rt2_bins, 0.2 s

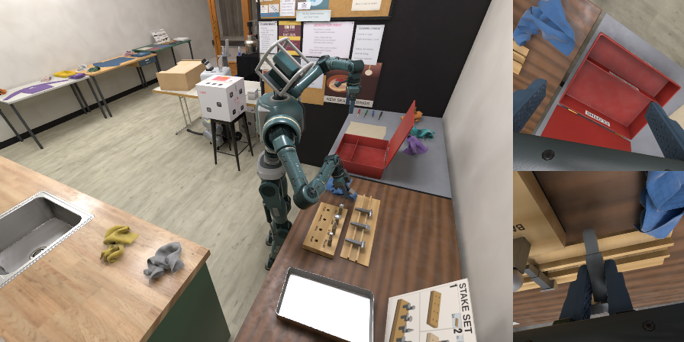R 395 -244 99, 46 -18 -87, 33 94 -1, 16. L 402 107 428, 0 0 -100, 0 100 0, 110. Base. Camera 121 -1238 1005, -16 78 -61, 99 14 -7

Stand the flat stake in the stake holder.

0 116 123 128 122 106 129 255 128 128 128 128 128 128 0 128 128 128
